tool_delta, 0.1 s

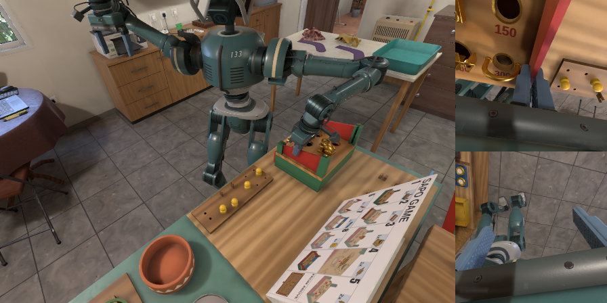R -418 268 856, 0 100 0, -92 0 39, 110. L 215 577 607, -14 98 14, -74 0 -67, 5. Base. Camera 712, -4 68 73, 100 7 0

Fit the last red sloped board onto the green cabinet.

R500499500 L500500503500500500495 B500500500
